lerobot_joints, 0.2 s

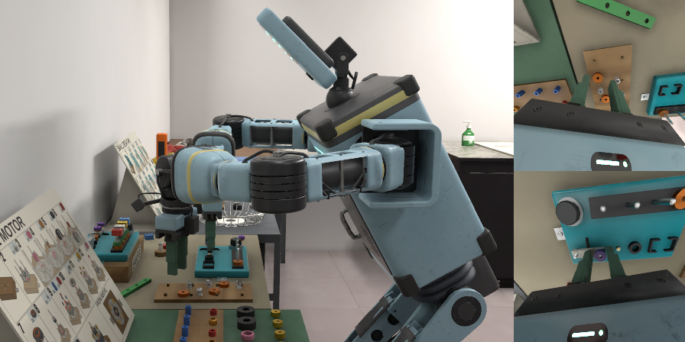R joints 120 22 -99 108 88 -82 -101, 444 -52 848, 0 0 -100, -11 99 0, 27. L joints 119 45 -93 103 88 -87 36, 515 222 872, 0 1 -100, -38 -92 -1, 35. Torso joints 373. Base. Camera 446 1525 1297, -8 -98 -16, -100 7 2
{"right_j1.pos": 120.3, "right_j2.pos": 22.4, "right_j3.pos": -99.0, "right_j4.pos": 107.7, "right_j5.pos": 87.8, "right_j6.pos": -81.5, "right_j7.pos": -100.8, "right_grip.pos": 25, "left_j1.pos": 118.8, "left_j2.pos": 44.8, "left_j3.pos": -93.1, "left_j4.pos": 102.9, "left_j5.pos": 88.4, "left_j6.pos": -86.9, "left_j7.pos": 35.6, "left_grip.pos": 32, "t1.pos": 372.9, "forward.pos": 0.0, "left.pos": 0.0, "turn_left.pos": 0.0}

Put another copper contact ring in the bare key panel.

{"right_j1.pos": 119.4, "right_j2.pos": 22.6, "right_j3.pos": -98.1, "right_j4.pos": 107.7, "right_j5.pos": 87.3, "right_j6.pos": -82.4, "right_j7.pos": -77.9, "right_grip.pos": 0, "left_j1.pos": 118.8, "left_j2.pos": 44.7, "left_j3.pos": -93.1, "left_j4.pos": 102.9, "left_j5.pos": 88.4, "left_j6.pos": -87.0, "left_j7.pos": 35.7, "left_grip.pos": 32, "t1.pos": 372.9, "forward.pos": 0.0, "left.pos": 0.1, "turn_left.pos": 0.0}
